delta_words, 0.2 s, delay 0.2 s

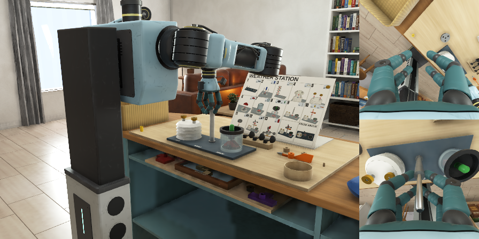R 113 273 1272, 0 100 0, 61 0 -79, 14, tips 18 -15 130, 19 16 130, -19 6 127, -19 -6 127. L -154 103 1501, 0 100 0, 100 0 0, 27, tips 19 22 131, 19 -21 131, -19 -22 131, -19 22 131. Base. Camera 1292, 0 23 97, 100 2 0

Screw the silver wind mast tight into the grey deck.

R left 2 away 19 cw 64 close 14t500510496i500484494m500494497r500505498 L right 0 tipaway 0 open 1t500500500i500500500m500500500r500500500 B500500500
